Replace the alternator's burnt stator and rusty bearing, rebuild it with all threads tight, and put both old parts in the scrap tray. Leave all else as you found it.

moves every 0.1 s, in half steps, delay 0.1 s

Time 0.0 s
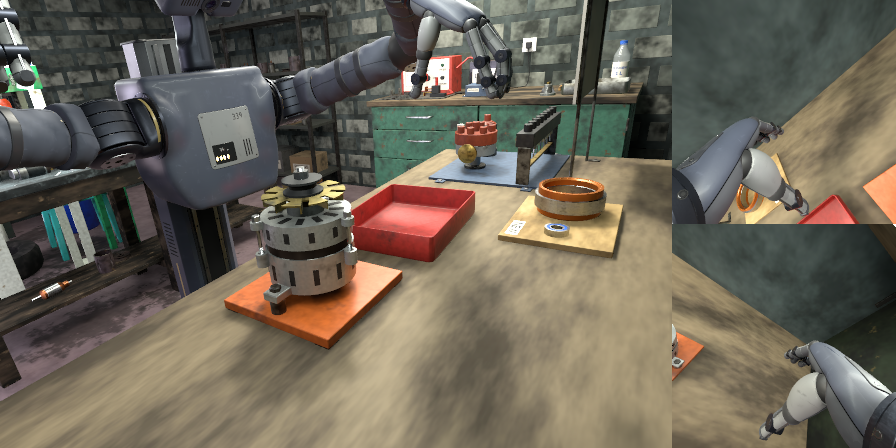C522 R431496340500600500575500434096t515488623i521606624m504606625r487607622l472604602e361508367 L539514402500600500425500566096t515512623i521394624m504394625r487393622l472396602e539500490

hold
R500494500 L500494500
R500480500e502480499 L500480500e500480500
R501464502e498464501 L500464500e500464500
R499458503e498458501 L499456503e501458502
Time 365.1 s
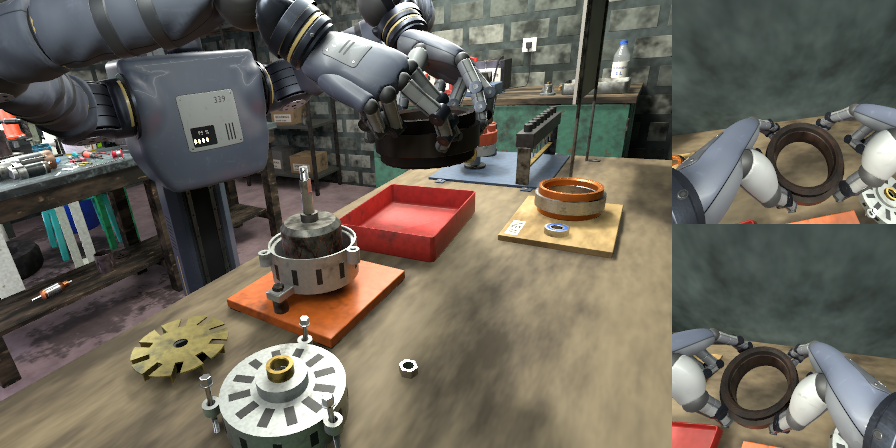C522 R521522372539584539570501428089t504496623i519604623m503596625r490543556l478542551e402491375 L530522385475584452411499545094t501505622i521392623m503399624r490457556l478458551e541485498

R553542506 L529542475
R529558515t511540500 L505558483e507530489
R514566521t511543498i503472503m502478498 L488566490e505526492
R506568523t511548497i503470503m502476498 L480568492e505528492
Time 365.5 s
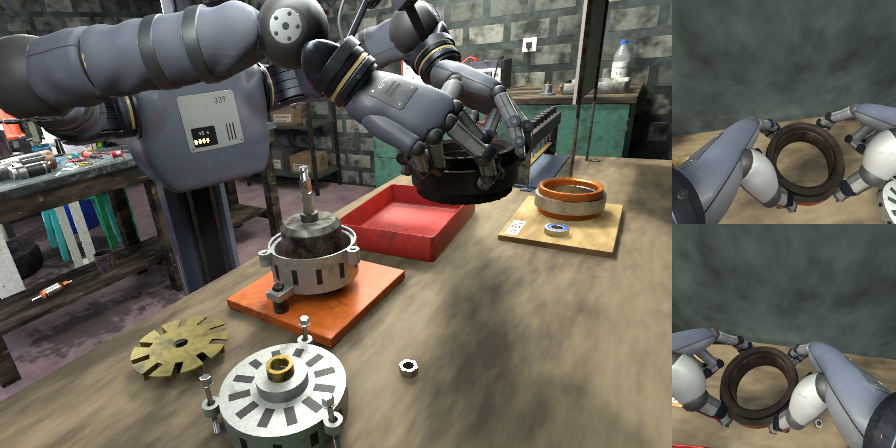C522 R529534369539584539570501428089t505496623i519604624m504597625r490543556l478542551e412498378 L539534382475584452411499545094t501505622i521392623m504399624r490457556l478458551e543491497

R507570525t511549496i503469503m502475497 L480568492e505534490
R509570524i503470503 L484570491e504536488
R510570522t511548497 L484570491e503538484
R510568522 L482568492e502536487
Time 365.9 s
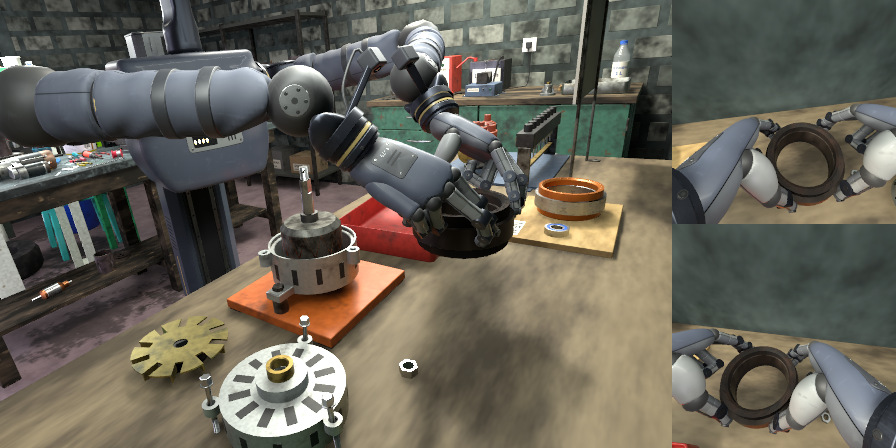C522 R529551369539584538570501428088t504498623i519604624m504596625r490543556l478542551e412505376 L539551382475584451411500545094t501505622i521392623m504399624r490457556l478458551e544498496

R508566523t511546497i503471503m502477498 L480566492e500534487
R508560523 L481560490
R510544522t511545498i503472503 L481544490
R511528524e508516505 L482526492
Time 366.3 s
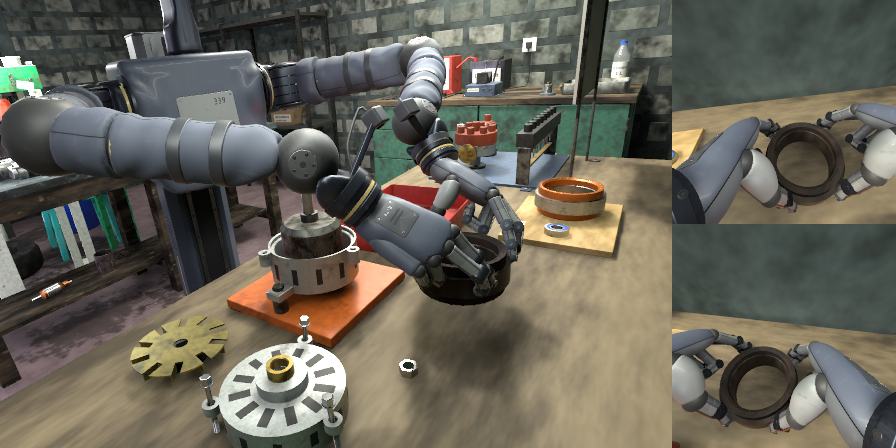C522 R528567369539584539570501429088t504497623i519604624m504596625r490543556l478542551e413514376 L538567382475584451411500545094t501505622i521392623m504399625r490457556l478458551e545506494

R509516524e512508504 L482514492
R508510523 L481510490
R510510522 L481510490
R509510520 L483508489
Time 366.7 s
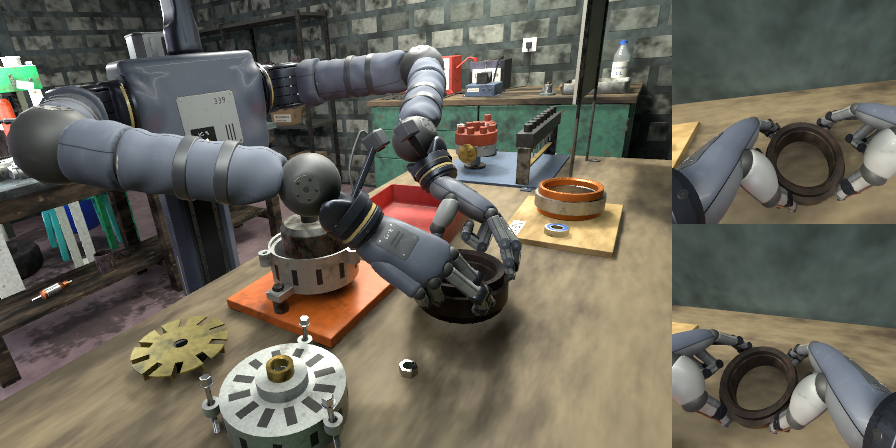C522 R528573369539584539570501428088t504497623i519604624m505596625r490543556l478542551e414517377 L538573383476584451411500545094t501505622i521392623m504399624r490457556l478458551e545511493

R504506516 L486506497
R494498506 L493496509
R486490497 L500488519
R482488492t510540497i501475502m501482498 L504488522
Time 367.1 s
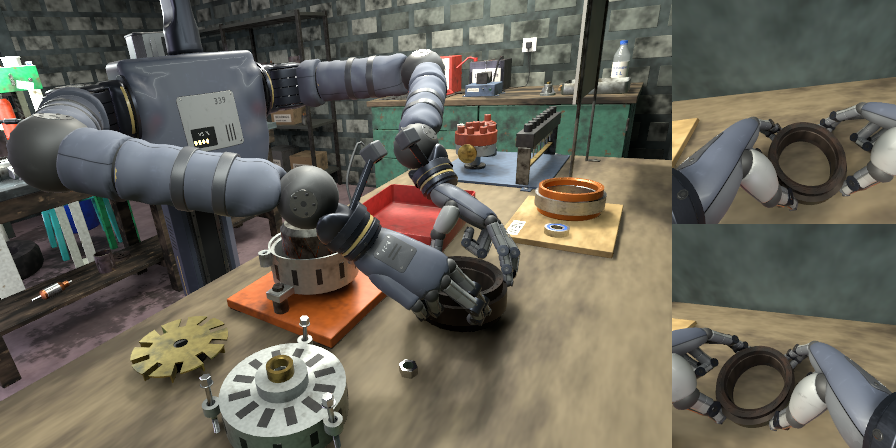C522 R527575367539584539571500429072t504506625i522598625m505588625r490543556l478542551e413519376 L539576385475584451411500545084t501499623i522396624m504405625r490457556l478458551e545513495

R485492493t514531494i500466497m500481497 L500492519t519439478i499550493m501538490e507490525
R488492491t512524495i500473499r500500499 L500494519t516469486i500537494m500522494l500500499
R492492495t505505500i501493500m500499500 L497496516t507495497i501522495m500507499l500500501
R496492501t497486502i500521500m500515502r500500501 Lt499526513i502490503m500486505r500501502
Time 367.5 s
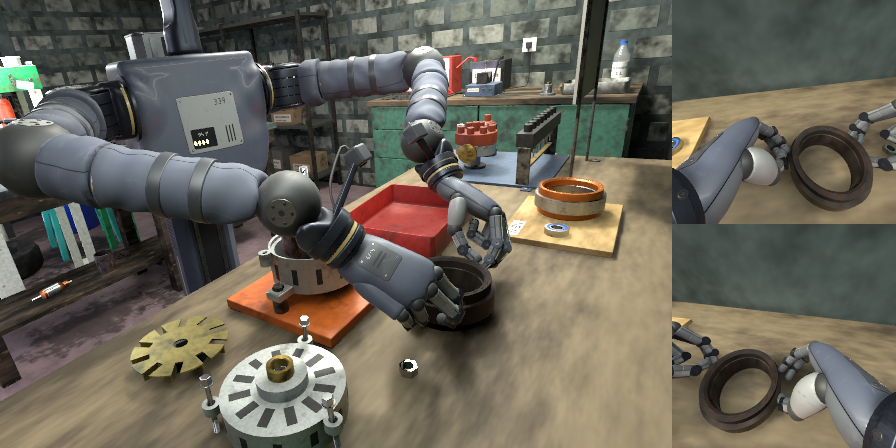C522 R522575363538583540571500430024t507531622i522573625m505567622r490543556l478542551e408520374 L542575391475583451411500546000t517442611i521436624m506441619r490457556l478458550e547511501

Rt497482503i500523500m500516502r500500501 Lt498551515i502473503m501466506r500502506l501503505
Rt498485501i499516499m500512501 Lt499556510i502467502m501461504r500503509l501503507
Rt500491500i499508500m500507500 Lt499555500i501475498
Rt504488499i500507499m500509500r500499502l500499502 Lt499546492i501488498r500501505l500500503
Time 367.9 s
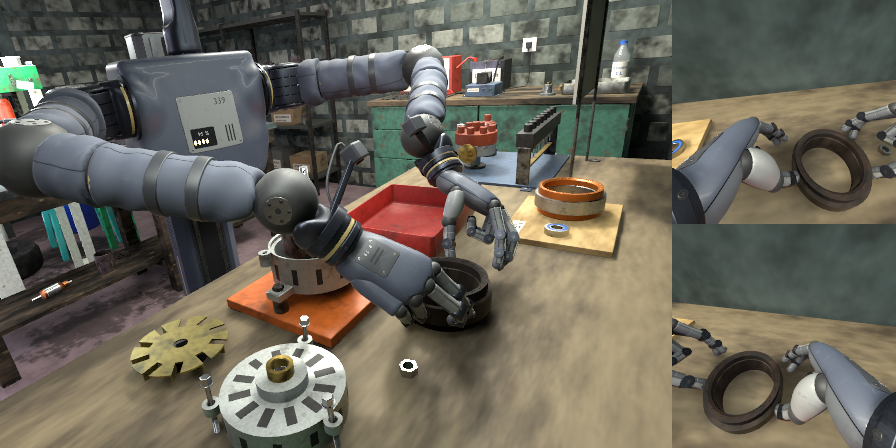C522 R522574364539583540572500430062t503514624i522598625m506585625r490543557l478542551e408520374 L542573391474583451412500547069t516489627i523406627m507405626r490460563l479461557e548511502

Rt509475498i501506499m500516501r500498503l500498503 Lt499515496r500500502l500500502
Rt509478499i502504499m500517501r500497504l501498506 Lt500498501
Rt506488500m501510500r500497504l500499504 Lt500491503
Rt503499501m501501500r500498503l500500503
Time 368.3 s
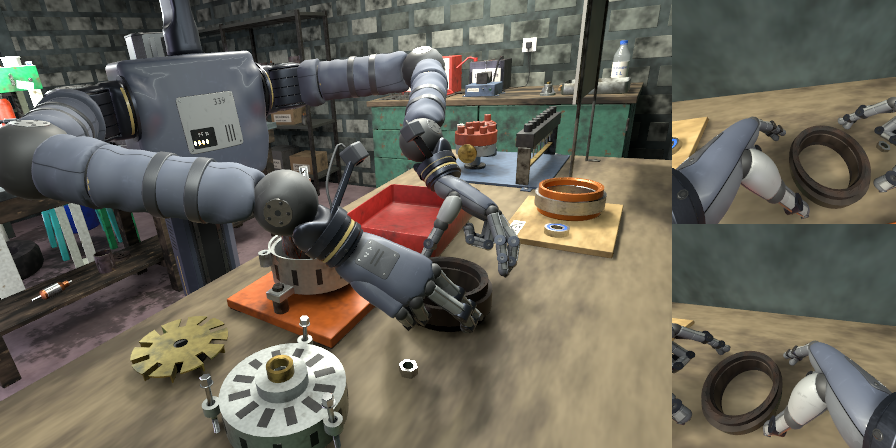C522 R522574364539583540572500430096t512490623i523606624m506603626r490540561l479540556e408520374 L541574390474583451412500547096t515513623i524399625m507399626r490460566l478461559e547511501

Rt502503501r500500502l500500502
Rm500498500r500500502
hold
Rr500500502l500500501
hold
Ri500498501r500501501
Ri500496501r500501501l501499501 Lt500501500i499499500m499499500r500500504l501500502
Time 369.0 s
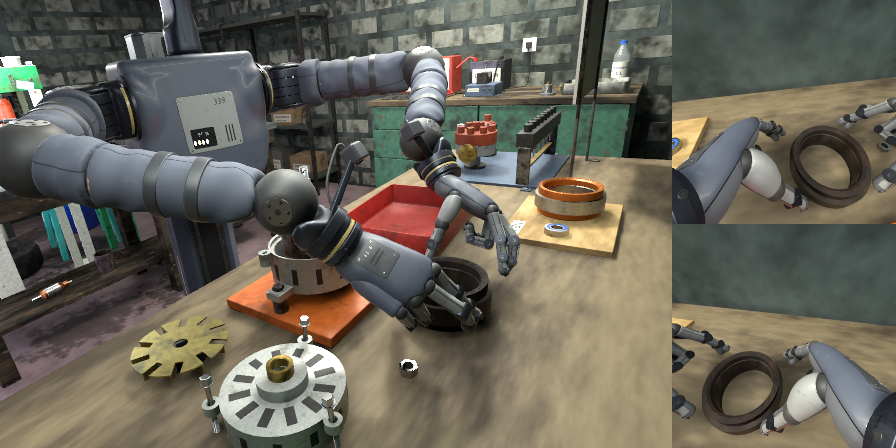C522 R522574364539583540572500430096t515492624i523605624m506602625r490539565l478540559e408520374 L541574391474583451412500547094t515508624i524399625m507399626r490460566l478461559e547511502

Lt500503500i498497500m498497500r499497529l502504514
Lt500503499i497496499m498496500r496469552l499488540
Lt500503499m498496500r497441547l493454545
Lr499444523l492434524
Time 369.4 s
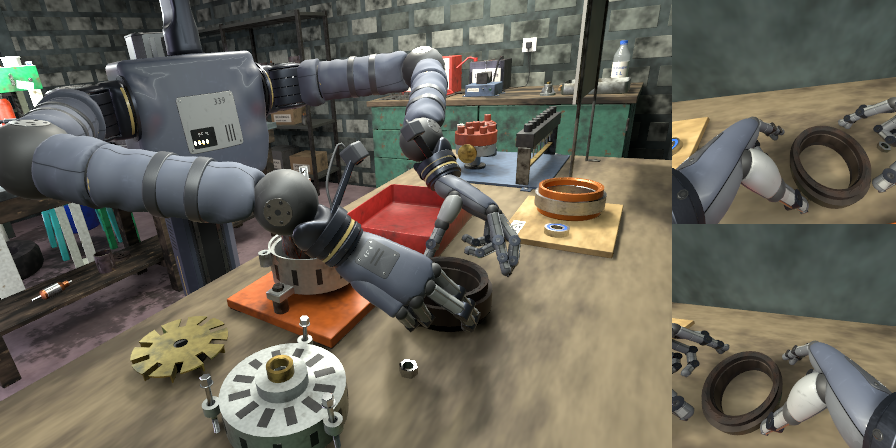C522 R522574364539583540572500430094t515492624i523601625m506602625r490540566l479539560e408520374 L541574391474583451412500547096t515511623i521395625m505396626r488444611l479458591e547511502

Lr501464503l493449501
Lr501484498l500481495
Lt500498501i500501501r500496499l500496498
R500484500e502484499 L500494500t500486501i500509501m500509499r500510499l501508504
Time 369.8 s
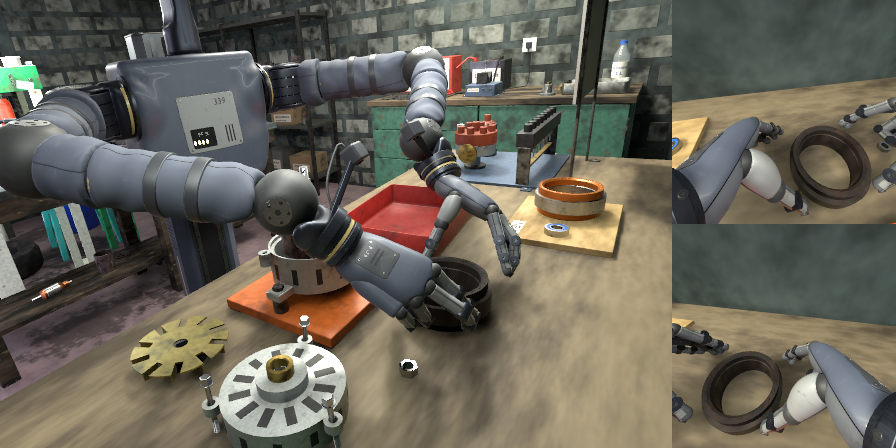C522 R522574364539583540572500430094t515492624i523601625m506602625r490540566l479539560e408520374 L541574391474583451412500547096t515512623i521394624m504394626r488395622l472399604e547511502

R500460500 L500488500t500484501i500513501m500512500l500508504
R498442501 L500482500t500488501i500513501m500512500r500511500l501509504
R492436501 L499482503i500512500m500512500r500512500l500511502
R474434499497500503500 L500482500t500499498i500511500m500512500r500512500l500511501
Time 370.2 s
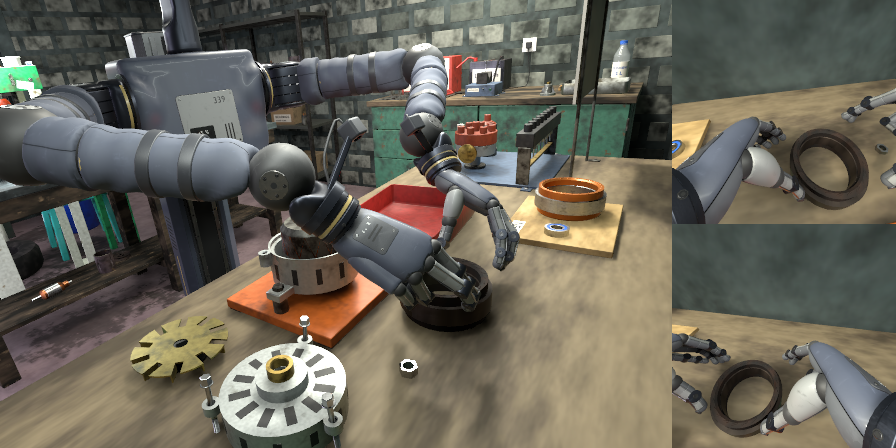C522 R522565364539583540572500430095t515492624i523601625m506601625r490540566l479539560e407516374 L541572390474583451412500547073t515496627i521409626m504407625r488408622l472409608e547510502

R446440498492498507500 L500482500t500499498i500510500m500512500r500512500l500510500
R435450498488496509500e445452488 L500484500t500493499i500504500m500510500r500505500l500504500
R440462498490496508500e450458492 L498486501t500489500i500505500m500505500r500505500l500502500
R446470498491496510500 L500490500t500489500m500503500
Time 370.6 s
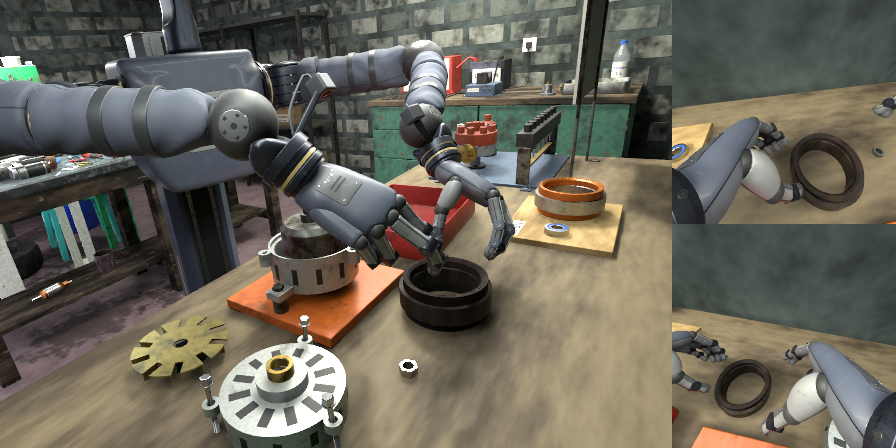C522 R511553363535587535573499431095t515492624i523601625m506601625r490540566l479539560e398506371 L541568391474583451412500547056t515492624i521420626m504422625r488420622l472420609e548508503

R451472499493498509500 L500492500t501487499i500510499m500505499
R451472499492498507500 L500492500t500498500i500501500m500501500
R449472499492498507500 L500490500t500488498i500506499m500503499
R447470500492496507500 L500490500t499502500i500497500m500498500
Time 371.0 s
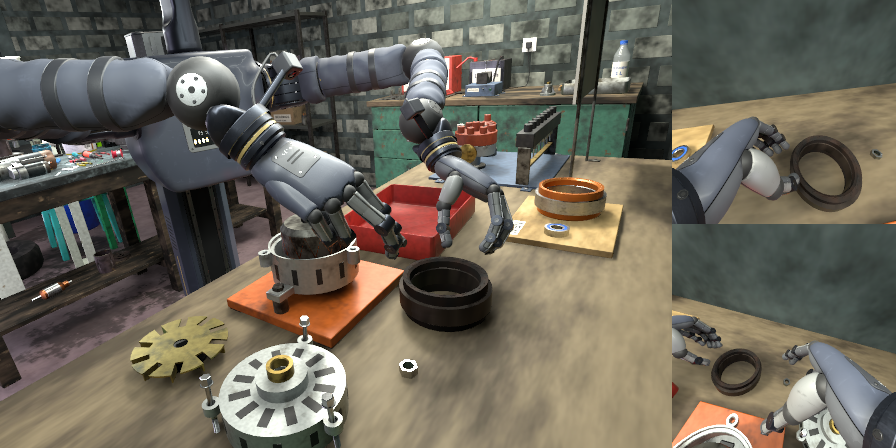C522 R499547363529591530574498433095t515492624i523601625m506601625r490540566l479539560e388500371 L541566391474583451412500547040t516481624i521426625m504425625r488423622l472421609e548507503

R449472499493496509500 L500492500
R450472497493498509500 L500492500
R451472499492498507500 L500492500
R449472499492498507500 L500490500
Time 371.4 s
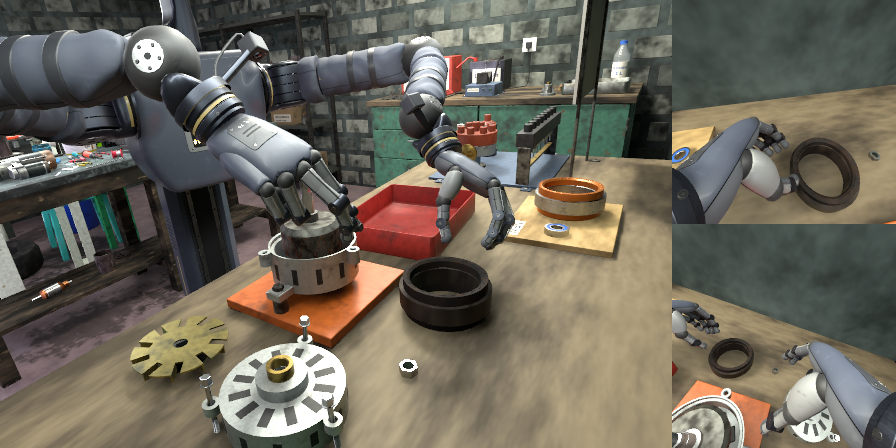C522 R488541362523594524575499434095t515492624i523601625m506601625r490540566l479539560e379496371 L541565390474583451412500547043t515482624i521424625m504424625r488423622l472421609e547506503

R449470499492496507500e460478508 L498490501
R449470499492496507500 L498490501
R449472499493498509500 L500492500
R448474497493498509500 L500492500
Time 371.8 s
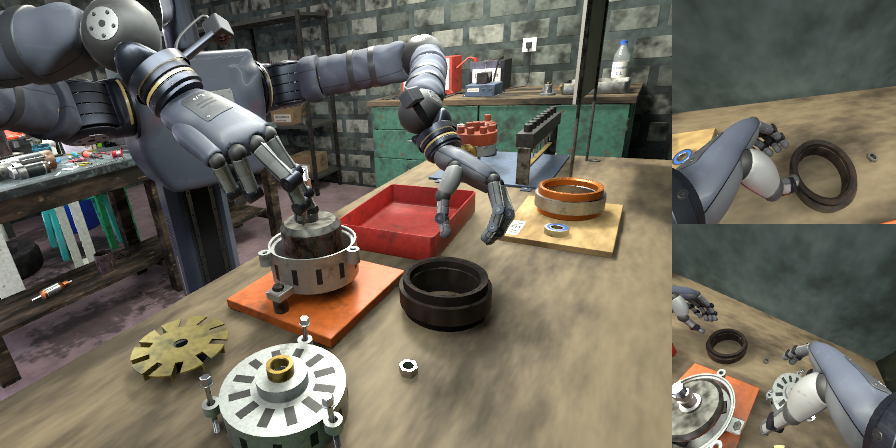C522 R476535362518597519577498436095t515492624i523601625m506601625r490540566l479539560e369492372 L541562391474583451412500547043t515482624i521424625m504423625r488423622l472421609e547505503

R448472497492498507500 L500492500
R449472499492498507500 L500492500
R449472499492496507500 L500490500
R451472499492496507500 L501490502
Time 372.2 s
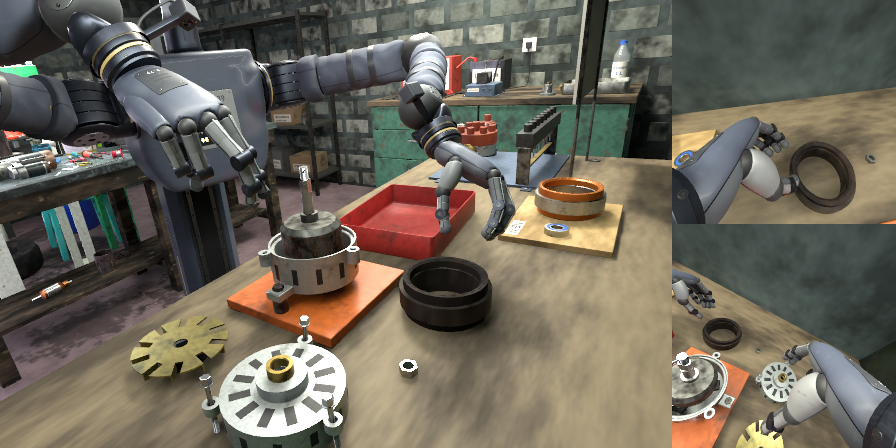C522 R465529361512598513578499437095t515492624i523601625m506601625r490540566l479539560e360491374 L541561390474583451412500547043t515482624i521424625m504423625r488423622l472421609e547505503

R451472499493498509500 L500492500499502498500
R440466498491498510500 L500494500498512494500
R425460499487496511500e449492523 L497498499496524489500
R427462499487496511500 L498500501494530483500e502498510
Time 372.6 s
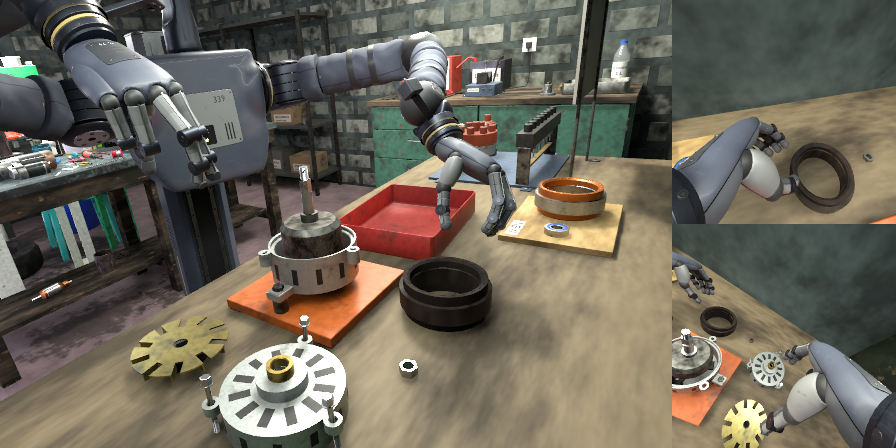C522 R452522360506600506579499439095t515492624i523601625m506601625r490540566l479539560e352490377 L541559390473583452415503553043t515482624i521424625m504423625r488423622l472421609e548504504

R442476500491498510500 L498500501493532481500
R466488500 L497500499493534481500
R489496498499500503500 L499504496496534482500
L499502498496532482500
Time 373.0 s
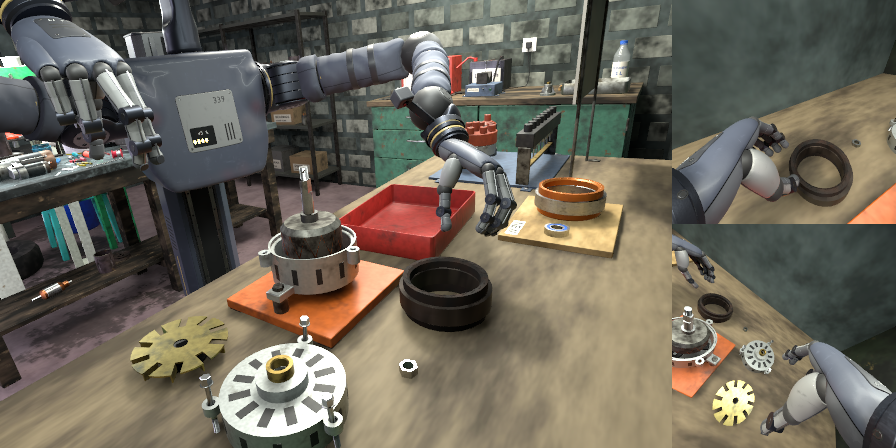C522 R441517360501600500580499440095t515492624i523601625m506601625r490540566l479539560e344490381 L540560390473585455432517572043t515482624i521424625m504423625r488423622l472421609e548504507

L497502499493532481500e497482499
L496502499493532481500
L495500498496534482500
L495502498496534482500
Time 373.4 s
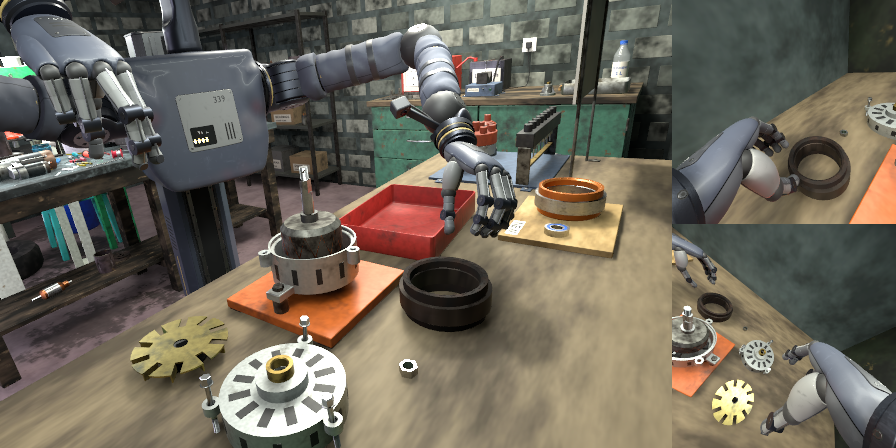C522 R441517360500600500580500440095t515492624i523601625m506601625r490540566l479539560e344490381 L540560390475587458455528585043t515482624i521424625m504423625r488423622l472421609e547500507

L499500496493532481500
L497500499493532481500
L498498501494532483500e477464466
R499500503 L498502501496532482500e491494482
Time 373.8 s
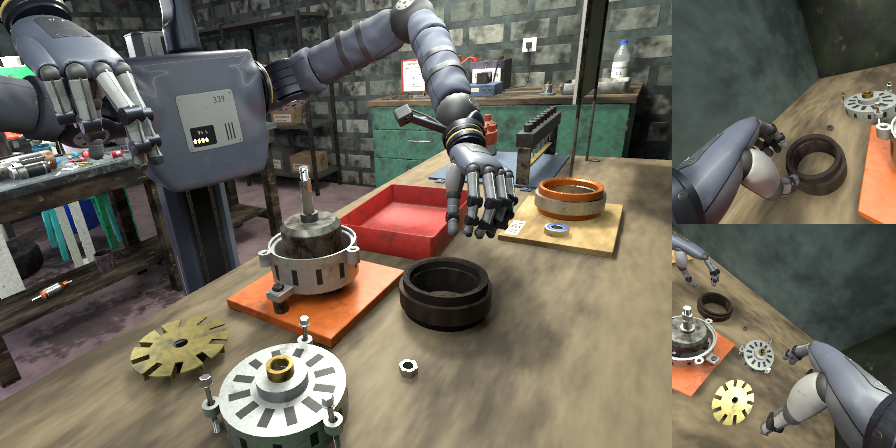C522 R441517360500600500580500440095t515492624i523601625m506601625r490540566l479539560e344490381 L539560389477589460482537591043t515482624i521424625m504423625r488423622l472421609e542486498

R501500502 L498506501496534482500e498508488
L496504499496534482500
L496502499494532483500e502512493
L497500497494532483500e508522497
